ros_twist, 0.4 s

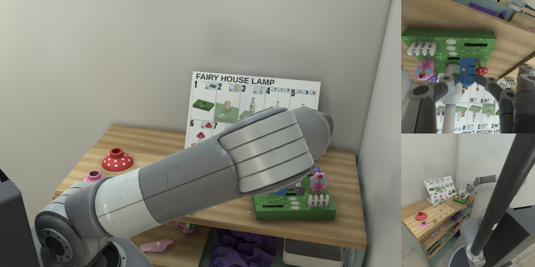R 638 -9 128, 33 44 -83, -76 65 5, 29, tips 0 -28 175, 30 108 171, 0 24 178, -30 95 176. Camera -173 -591 828, 57 65 -50, 75 -66 0

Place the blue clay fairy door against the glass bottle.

twist: {linear: {x: 0.111, y: -0.014, z: -0.039}, angular: {x: 0.00, y: 0.00, z: 0.07}}
gripper: {position: 0.014}
thumb: {thumb_x: 0.000, thumb_y: 0.000, thumb_z: 0.000}
index: {index_x: 0.000, index_y: 0.000, index_z: 0.000}
middle: {middle_x: 0.000, middle_y: 0.000, middle_z: 0.000}
ring: {ring_x: 0.000, ring_y: 0.000, ring_z: 0.000}
